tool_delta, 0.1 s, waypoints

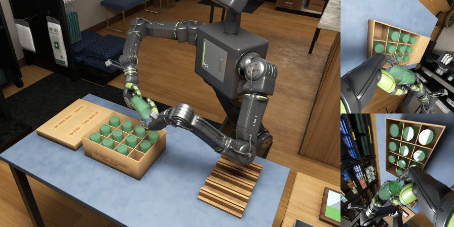R -119 726 1062, 49 -1 -87, -29 94 -18, 28, tips 15 17 124, 15 75 125, 7 44 66, -9 40 58, -21 40 53. L -75 726 988, -50 1 86, 29 -94 18, 77, tips 15 0 124, 23 -92 125, 6 -92 125, -10 -41 60, -22 -40 54. Base. Camera 981, 2 60 80, 100 -3 0

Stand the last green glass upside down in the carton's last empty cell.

R506505494490489492485t502526494i503474493m500500498r499501499l500501499 L501503461501499501501t500499500i500500500m500499500r500501504l500500503 B500500500
